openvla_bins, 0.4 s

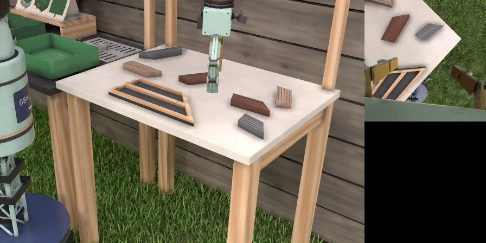R 101 -127 1528, -2 90 44, -13 44 -89, 176. Base. Camera 726, 2 -89 -45

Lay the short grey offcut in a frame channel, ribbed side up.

134 131 128 128 136 132 197 128 128 128
